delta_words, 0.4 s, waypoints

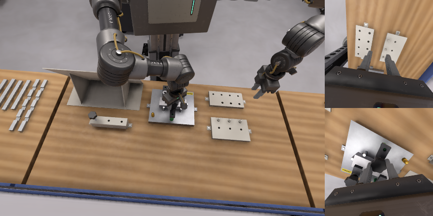R 79 748 426, 0 100 0, -81 0 -58, 36. L 452 630 436, 0 100 0, -7 0 -100, 38. Base. Camera 857, 3 88 48, 100 -3 0

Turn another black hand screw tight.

R right 2 near 1 ccw 7 open 10 L right 0 B500500500
